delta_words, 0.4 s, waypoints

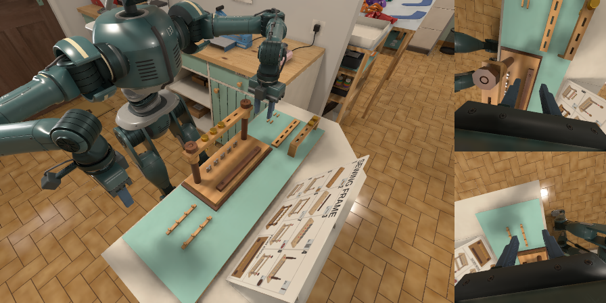R -265 470 292, 0 100 0, -78 0 63, 48. L 119 491 635, 0 100 0, 78 0 -62, 40. Base. Camera 712, -1 74 68, 100 2 0

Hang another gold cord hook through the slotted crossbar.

R right 0 L right 128 down 45 away 50 tipaway 0 B500500500
